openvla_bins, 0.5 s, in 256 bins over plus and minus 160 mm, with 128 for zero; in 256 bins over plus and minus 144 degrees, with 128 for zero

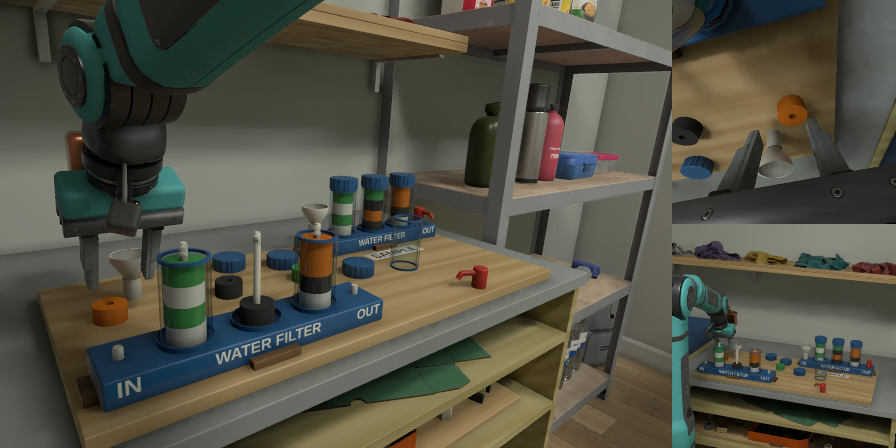R -242 53 496, -28 81 52, -79 12 -60, 47. Camera 267, 5 -97 -25

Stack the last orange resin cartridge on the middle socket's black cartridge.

125 133 130 128 128 128 109
